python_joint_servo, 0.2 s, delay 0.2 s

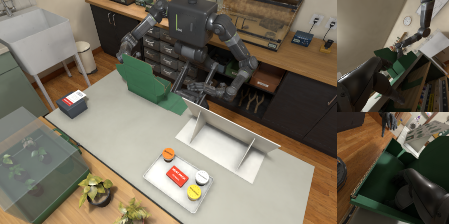R joints 56 24 -49 83 77 -78 -45, 507 -56 817, 1 0 -100, 7 100 0, 61, tips 15 9 125, 21 84 126, 4 85 125, -12 86 122, -28 88 109. L joints -16 42 8 102 141 -60 -107, 361 251 823, 47 -70 -54, -18 53 -83, 96, tips 15 12 123, 21 -106 124, 4 -105 125, -13 -101 122, -28 -99 105. Torso joints 249. Base. Camera 1211 633 1660, -55 -37 -75, -57 82 1
right.servo_j([0.979, 0.421, -0.851, 1.444, 1.350, -1.353, -0.783])
right.gripper.move(0.061)
right.move_thumb(0.015, 0.009, 0.125)
right.move_index(0.021, 0.084, 0.126)
right.move_middle(0.004, 0.085, 0.125)
right.move_ring(-0.012, 0.086, 0.122)
right.move_little(-0.028, 0.088, 0.109)
left.servo_j([-0.284, 0.737, 0.140, 1.774, 2.457, -1.043, -1.864])
left.gripper.move(0.096)
left.move_thumb(0.015, 0.012, 0.123)
left.move_index(0.021, -0.106, 0.124)
left.move_middle(0.004, -0.105, 0.125)
left.move_ring(-0.013, -0.101, 0.122)
left.move_little(-0.028, -0.099, 0.105)
torso.move(0.249)
base.move(0.000, 0.000, 0.000)

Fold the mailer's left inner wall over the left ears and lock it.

right.servo_j([0.981, 0.427, -0.882, 1.434, 1.355, -1.335, -0.783])
right.gripper.move(0.065)
right.move_thumb(0.016, 0.009, 0.125)
right.move_index(0.020, 0.090, 0.125)
right.move_middle(0.003, 0.088, 0.126)
right.move_little(-0.028, 0.087, 0.109)
left.servo_j([-0.237, 0.659, 0.117, 1.620, 2.499, -1.169, -2.010])
left.gripper.move(0.093)
left.move_thumb(0.015, 0.006, 0.124)
left.move_index(0.021, -0.101, 0.125)
left.move_middle(0.004, -0.102, 0.125)
left.move_little(-0.028, -0.101, 0.105)
